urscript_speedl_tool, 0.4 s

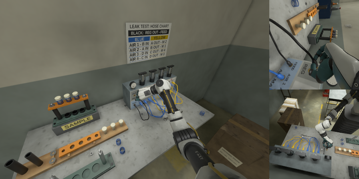R 35 480 587, -38 69 61, -85 0 -52, 3, tips 18 34 107, 18 59 109, 7 45 62, -10 43 55, -22 42 50. Base. Head -22 33. Camera 1499, 0 56 83, 100 0 0

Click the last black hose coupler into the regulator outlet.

speedl(in_tool([0.000, -0.002, 0.084, 0.00, -0.01, 0.00]), a=5)
rq_move(255)
set_thumb([0.000, 0.009, -0.008])
set_index([0.002, -0.006, -0.007])
set_middle([0.000, 0.000, 0.003])
set_ring([0.000, 0.000, 0.000])
set_little([0.000, 0.000, 0.000])
set_base([0.000, 0.000, 0.000])
set_head([0.00, 0.00])
